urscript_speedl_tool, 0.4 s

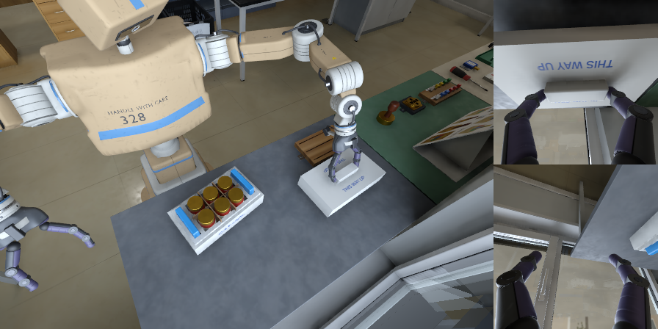R -404 567 125, 41 82 -40, 70 0 72, 108, tips 0 -63 146, 0 62 147. L 339 650 435, 24 90 -35, 83 0 55, 90, tips 0 55 146, 0 -52 147. Base. Camera 741, 2 82 57, 100 -2 0

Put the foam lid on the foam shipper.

speedl(in_tool([0.000, -0.001, 0.000, 0.00, 0.00, 0.00]), a=5) # right
rq_move(36) # right
set_thumb([0.000, 0.000, 0.000]) # right
set_index([0.000, 0.000, 0.000]) # right
speedl(in_tool([-0.018, -0.132, -0.150, -0.02, 0.01, -0.05]), a=5) # left
rq_move(105) # left
set_thumb([0.000, 0.035, 0.001]) # left
set_index([0.000, -0.050, 0.005]) # left
set_base([0.000, 0.000, 0.000])
